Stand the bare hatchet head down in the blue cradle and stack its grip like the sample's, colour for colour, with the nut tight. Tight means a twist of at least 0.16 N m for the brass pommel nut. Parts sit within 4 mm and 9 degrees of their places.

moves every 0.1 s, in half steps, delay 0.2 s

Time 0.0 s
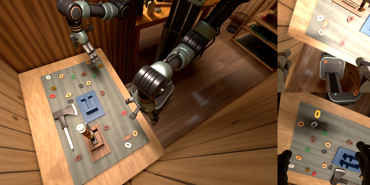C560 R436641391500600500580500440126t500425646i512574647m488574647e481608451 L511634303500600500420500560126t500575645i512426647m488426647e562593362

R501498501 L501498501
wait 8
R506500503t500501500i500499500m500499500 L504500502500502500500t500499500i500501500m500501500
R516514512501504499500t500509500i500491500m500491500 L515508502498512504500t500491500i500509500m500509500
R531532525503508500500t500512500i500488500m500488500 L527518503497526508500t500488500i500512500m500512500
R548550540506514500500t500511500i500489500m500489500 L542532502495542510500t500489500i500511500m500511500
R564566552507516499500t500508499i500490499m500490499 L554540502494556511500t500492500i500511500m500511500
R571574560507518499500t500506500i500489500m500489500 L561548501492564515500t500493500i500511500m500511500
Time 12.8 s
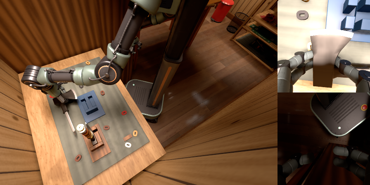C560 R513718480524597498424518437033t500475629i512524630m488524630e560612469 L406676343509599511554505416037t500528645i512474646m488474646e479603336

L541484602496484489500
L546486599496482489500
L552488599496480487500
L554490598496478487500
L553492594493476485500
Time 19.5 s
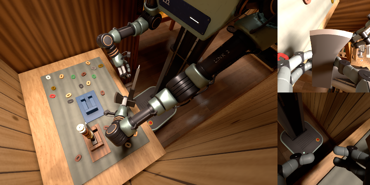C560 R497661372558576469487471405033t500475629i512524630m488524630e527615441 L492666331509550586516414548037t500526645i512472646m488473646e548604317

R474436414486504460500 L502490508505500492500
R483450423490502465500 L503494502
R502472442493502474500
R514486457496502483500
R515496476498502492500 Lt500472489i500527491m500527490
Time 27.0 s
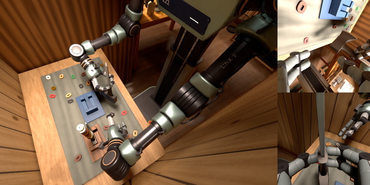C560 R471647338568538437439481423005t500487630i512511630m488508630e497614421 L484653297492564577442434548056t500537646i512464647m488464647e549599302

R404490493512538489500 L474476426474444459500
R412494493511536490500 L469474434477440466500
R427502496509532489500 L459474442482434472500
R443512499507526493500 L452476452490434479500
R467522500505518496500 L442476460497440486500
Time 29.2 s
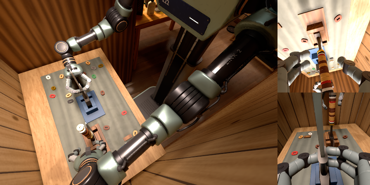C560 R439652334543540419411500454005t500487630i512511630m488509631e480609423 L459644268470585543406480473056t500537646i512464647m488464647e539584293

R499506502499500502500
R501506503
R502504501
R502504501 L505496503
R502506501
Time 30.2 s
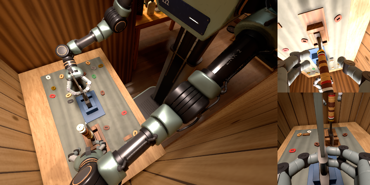C560 R438657334542539418411500454005t500488630i512511630m488509631e478607420 L459644268470585543406480473056t500537646i512464647m488464647e539584293

R503506502
R503506502
R503504502502500504500
R503504499505500503500
R504504498505500503500
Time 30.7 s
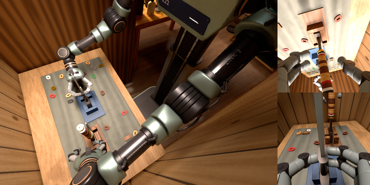C560 R438661334542539418411500454005t500488630i512511630m488509631e478607419 L459644268470585543406480473056t500537646i512464647m488464647e539584293

R504506498507500504500
R504506498507500504500
R505508496507500504500
R505508496507500504500
R507506497508500505500
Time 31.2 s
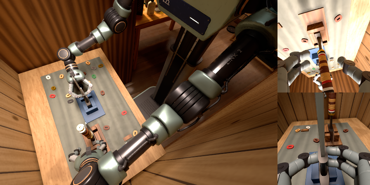C560 R438663333541544420411499454005t500488629i512511630m488509631e478607418 L460644268470585543406480473056t500537646i512464647m488464647e539584293

R504498493507500504500
R506498494507500504500
R507498497505500503500
R506498499
R503500499
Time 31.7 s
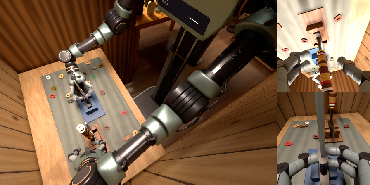C560 R439666332540550423411499454005t500488629i512511630m488509631e480608416 L459644268470585543406480473056t500537646i512464647m488464647e539584293

R502500501
hold
R502502504
R501504503
hold
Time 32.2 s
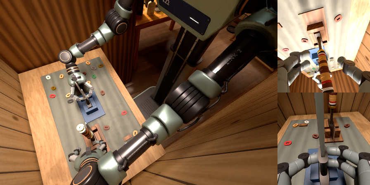C560 R440666331539551424411499454005t500488629i512511630m488509631e480608416 L460644268470585543406480473056t500537646i512464647m488464647e539584293

hold
hold
Lt500503501i500497501m500497501
Lt500514503i500486503m500486503
Lt500527502i500477502m500477502
Lt500531499i500468499m500468499
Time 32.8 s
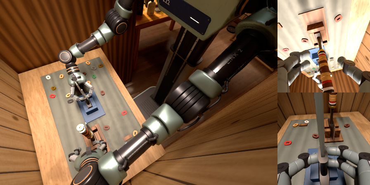C560 R439666331539551424411499454005t500488629i512511630m488509630e480607415 L460644268470585543406480473057t500538646i512464647m488464647e539584293

Lt500522498i500477498m500477498
Lt500512498i500484497m500484497
Lt500508498
hold
R501494503 Lt500502499
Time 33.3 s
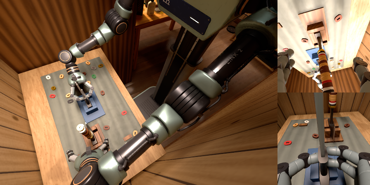C560 R439666332539551424411499454005t500488629i512511630m488509630e480607415 L460644268470585543406480473125t500572647i512430648m488430648e539584293

hold
hold
hold
R502496501
R502494504
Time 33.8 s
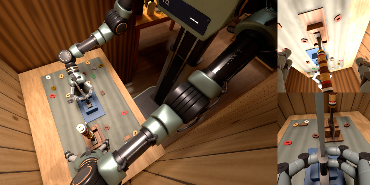C560 R439666332539551424411499454005t500488629i512511630m488509631e480608416 L459644268470585543406480473126t500575645i512427647m488427647e539584293

hold
hold
R502494501
R503498499t500516487i500489495m500487492 Lt500498500i500502500m500502500
Rt500508495i500495498m500494497 Lt500489500i500510500m500510500
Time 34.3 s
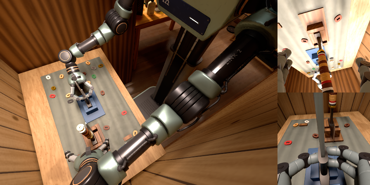C560 R439666332539551424411499454005t500488629i512511630m488509631e480608416 L459644268470585543406480473126t500575645i512427647m488427647e539584293

Rt500499500i500500501m500500501 Lt500488500i500512500m500512500
Rt500498500i500502500m500502500 Lt500489500i500511500m500511500
Rt500497500i500503500m500503500 Lt500492500i500511500m500511500
Rt500497499i500504499m500504499 Lt500494500i500511500m500511500
Rt500492500i500509500m500510500 Lt500495500i500511500m500511500
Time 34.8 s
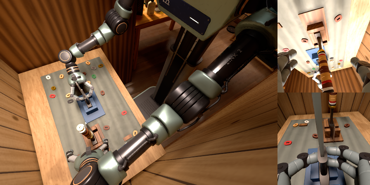C560 R439666332539551424411499454009t500485630i512512631m488510631e480608416 L460644268470585543406480473107t500563646i512439647m488439647e539584293

Rt500488500i500511500m500513500 Lt500494499i500511499m500511499
Rt500491500m500511500 Lt500493500i500511495m500511495
Rt500496500 Lt500492500i500512490m500512490
Lt500491499i500513485m500513485
Lt500491496i500511489m500511489
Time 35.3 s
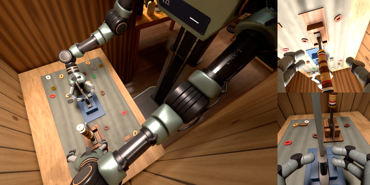C560 R439666332539551424411499454031t500474630i512523631m488522631e480608416 L460644268470585543406480473081t500553645i512456645m488456646e539584293

Lt500491492i500510493m500510493
Lt500491489i500503498m500503498
Lt500488487i500505499m500505499
Lt500490491
Lt500492496
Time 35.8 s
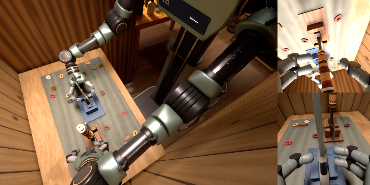C560 R439666332539551424411499454034t500474630i512525631m488525631e480608416 L460644268470585543406480473049t500539638i512472631m488472631e539584293

Lt500498502i500501500m500501500
Li500505498m500505498
Lt500497499i500501500m500501500
hold
R501498503 Lt500497498i500498501m500498501
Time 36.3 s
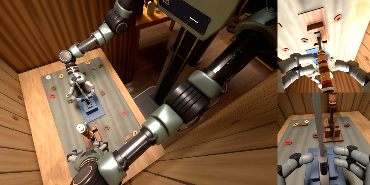C560 R439666332539551424411499454034t500474630i512525631m488525631e480608416 L460644268470585543406480473036t500529632i512476630m488476630e539584293

R498500506
R496496514
R493488522
R487476539501496506500
R481464559502488511500
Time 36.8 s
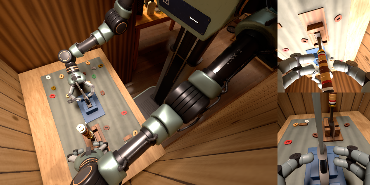C560 R439667333539551424411499454034t500474630i512525631m488525631e479607416 L460644268470585543406480473033t500526630i512476630m488476631e539584293

R486468581506472523500
R494486594509454534500
R503506602512444541500
R508516605514442545500
R515524605514444545500
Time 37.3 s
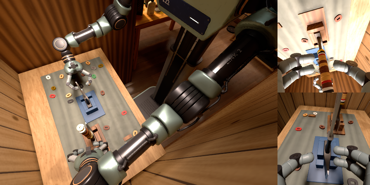C560 R435661349544561434422488438034t500474630i512525631m488525631e478607427 L460644268470585543406480473033t500526630i512476630m488476631e539584293

R520526606513446542500
R524526606514446540500
R526528607513446542500
R525530604513446542500
R525532602515446543500
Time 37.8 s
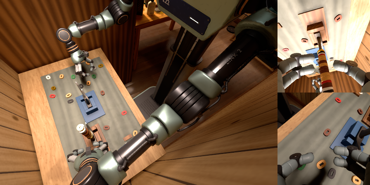C560 R439668378541584465470476408034t500474630i512525631m488525631e482608441 L460644268470585543406480473033t500526630i512476630m488476631e539584293

R525534595516446541500
R523536586514446540500
R520538575514450538500
R518538561511456531500
R513540539509470520500
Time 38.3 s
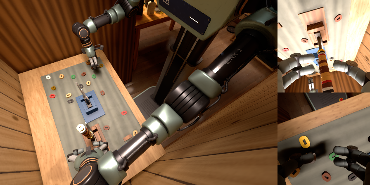C560 R444677404516598491525487404034t500474630i512525631m488525631e496608459 L460644268470585543406480473033t500526630i512476630m488476631e539584293

R509542523506482513500
R505530510503492507500
R502512504
hold
R503498499500500500500
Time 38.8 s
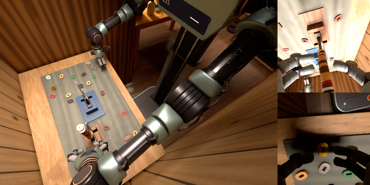C560 R446687414500600500549500413034t500474630i512525631m488525631e506608463 L460644268470585543406480473033t500526630i512476630m488476631e539584293

hold
R498506499500498500500
R495518497
R495524497500496500500
R498524499
R500520500
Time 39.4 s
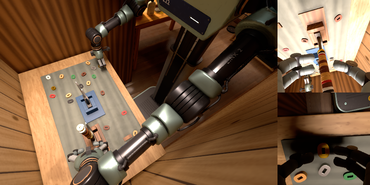C560 R445690414500600500550500413034t500474630i512525631m488525631e505609461 L460644268470585543406480473033t500526630i512476630m488476631e539584293

R502514501
R502508501
R502506501
R500504500
R503504499
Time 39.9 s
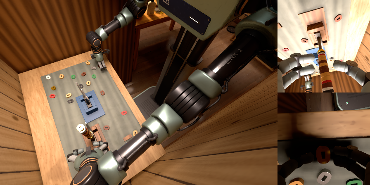C560 R445695413500600500551500414034t500474630i512525631m488525631e505610458 L460644268470585543406480473033t500526630i512476630m488476631e539584293

hold
hold
Rt500506500i500494500m500494500
Rt500509500i500489500m500489500
Rt500505498i500497499m500497499
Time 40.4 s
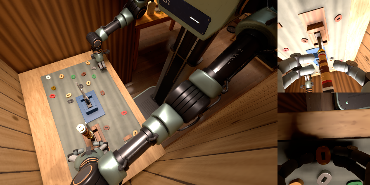C560 R445695413500600500551500414034t500474630i512525630m488525630e505610458 L460644268470585543406480473033t500526630i512476630m488476631e539584293

R502502501t500511495i500493497m500493497
Rt500517490i500489493m500489493
Ri500487494m500488494
Rt500516491i500486494m500486494
R502496501t500516491
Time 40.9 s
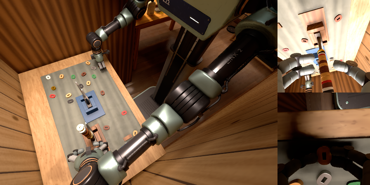C560 R445696413500600500551500414021t500481628i512519629m488519629e505610457 L460644268470585543406480473033t500526630i512476630m488476631e539584293

R502488501i500485493 L508500503498504499500
R502470501m500486493 L523508508495510497500
R502448497498496499500 L545518515490520493500
R502424489496486495500 L571530520484530492500
R507408478492476490500 L589538524480538490500
R513398465488464485500 L603548528479540489500
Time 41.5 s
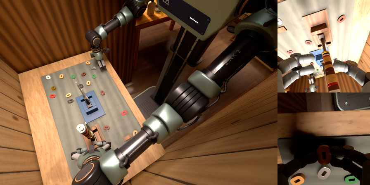C560 R445690413501600500552499415020t500481629i512519630m488519630e505609460 L464646269475587542404482480033t500526630i512476630m488476631e541587295

R517398456483458482500 L606550531479542491500
R520398451482458484500 L611552534479542491500
R520402454484460485500 L613554535479542491500
R522410459485462486500 L616556537482544491500
R518422464487466487500 L618554535482546491500
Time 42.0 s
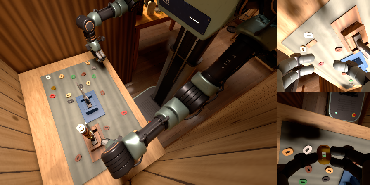C560 R448665404514599490574483435020t500481629i512519630m488519630e496604466 L490658276495595530402489518033t500526630i512476630m488476631e555604308

R514438471488474490500 L614552533481546493500
R510454478491482492500 L613554535481546493500
R508474488 L616556534482548491500
R505492496498498499500 L614554531482548491500
L617556528479552489500
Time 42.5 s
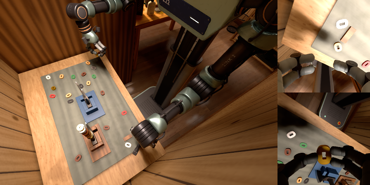C560 R452647395527595485586469460020t500481629i512519630m488519630e488603463 L520673285511599512417502556033t500526630i512476631m488476631e577615327

L617556525477554488500
L614558519476554482500
L607562515475554479500
L602570511474552474500
L596580510475548469500
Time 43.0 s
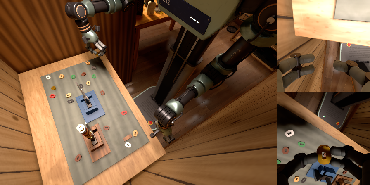C560 R452646394528595485586469461020t500481629i512519630m488519630e488603463 L550687291521597486452523585033t500526630i512476631m488476631e598615348

L583586508477544466500
L567590510478540467500
L550588511482536472500
L536584511486534474500
L522574510488530478500
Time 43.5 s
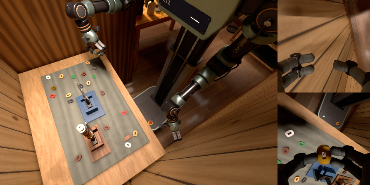C560 R452646394528595485586469461020t500481629i512519630m488519630e488603462 L573708293534583455500548588033t500526630i512476631m488476631e604612357

L515564510492526483500
L508552510493524488500
L505540508495520492500
L500526504497516493500
L499516502498512496500
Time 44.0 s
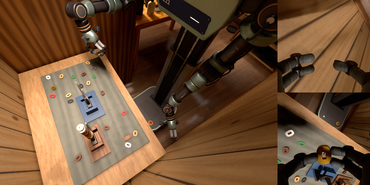C560 R452646394527595485586469461020t500481629i512519630m488519630e488603462 L578727295533571438531554578033t500526630i512476631m488476631e592615349

L501508503
hold
L502500501
hold
hold
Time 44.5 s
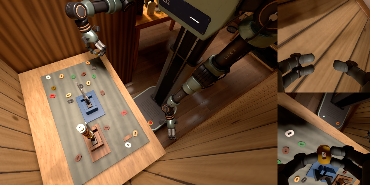C560 R452646394528595485586469461020t500481629i512519630m488519630e488603462 L578731296530568433540555574033t500526630i512476631m488476631e586616344

hold
hold
R503498499 L501500498
hold
L501500498
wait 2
B500500502
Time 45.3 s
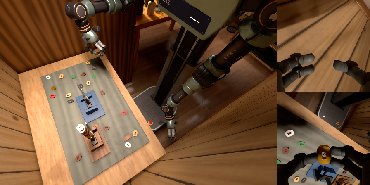C560 R452646394528595485586469461020t500481629i512519630m488519630e488603462 L578731295530569434540554574033t500526630i512476631m488476631e586616344

B499499509
B499497521
R503498499 B498495535
B497494547
B496493558
B495491567
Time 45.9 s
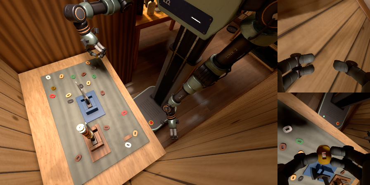C560 R452646389528595486588469465020t500481629i512519630m488519630e484603459 L583731297533569435535554576033t500526630i512476631m488476631e588616346

B495490573
B495490579
B496490580
L500500500 B495490578
B495490576
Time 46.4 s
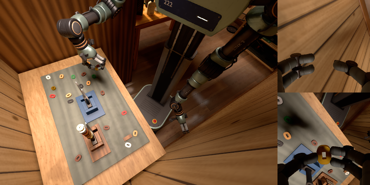C560 R455646367531595494594469488020t500481629i512519630m488519630e469603442 L604731309548569445516554582033t500526630i512476631m488476631e597616357

B495491570
B496492560
B497493551
B498495539
B499497525
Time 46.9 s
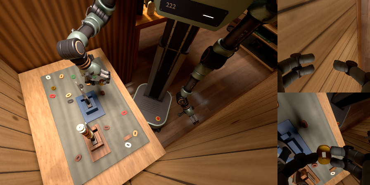C560 R464646344531595502594469513020t500481629i512519630m488519630e458604420 L622731327561569460494554584033t500526630i512476631m488476631e603616372

B499498513
R503498501
hold
hold
hold
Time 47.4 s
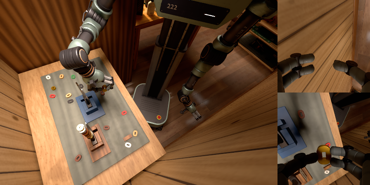C560 R467646337531595505593469521020t500481629i512519630m488519630e455604413 L627731333564569465487554583033t500526630i512476631m488476631e604616377

hold
R493484488496492506500
R483466472491482510500
R467446461483476513500
R451434460480474514500
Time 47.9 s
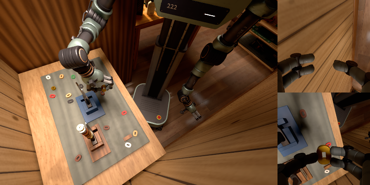C560 R466645335529596504593471525020t500481629i512519630m488519630e455604412 L627731333564569465487554583033t500526630i512476631m488476631e604616376

R438426472477478519500
R435426486477482524500
R440434499486486526500
R446444503496488525500
R457468505501492521500
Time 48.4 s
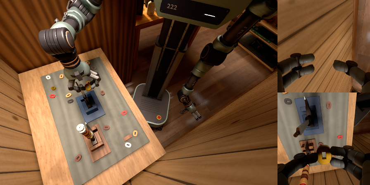C560 R451628328513599491589493546020t500481629i512519630m488519630e441593409 L627731333564569465487554583033t500526630i512476631m488476631e604616376

R467492510503496514500
R484504510503498508500
hold
hold
hold
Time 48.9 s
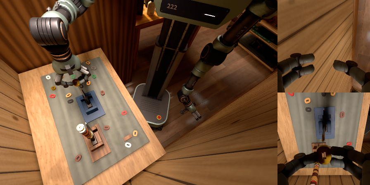C560 R442623329500600492586504550020t500481629i512519630m488519630e435585410 L627731333564569465487554583033t500526630i512476631m488476631e604616376

R498502511
R491506521501500497500
R489510521
R491510516
R495512510
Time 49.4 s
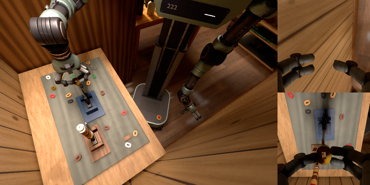C560 R440624332501600493586503550020t500481629i512519630m488519630e432581413 L627731333564569465487554583033t500526630i512476631m488476631e604616376

R500512506
R503512503
R503516501
R503526501
R501540502
